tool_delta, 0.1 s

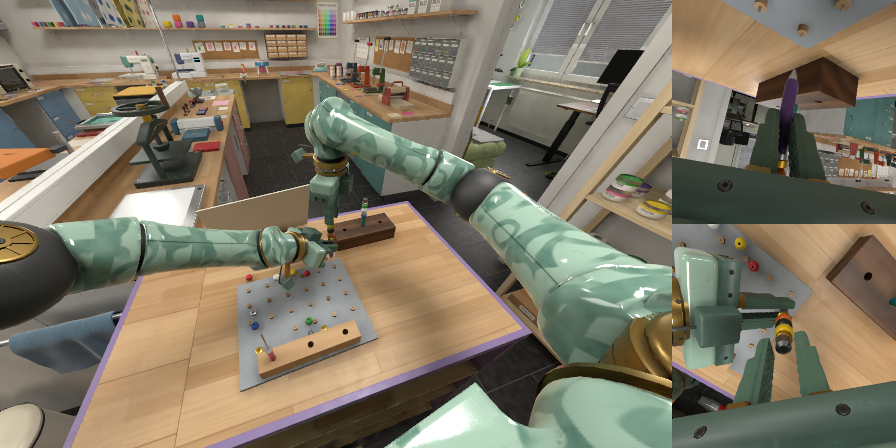R -11 336 421, 0 100 -1, 34 1 94, 21. L -15 439 420, 58 57 58, -71 0 71, 10. Base. Head -25 41. Camera 553, 0 65 76, 100 0 0

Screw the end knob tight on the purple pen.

R500500500500500479500 L500500500500500500490 B500500500
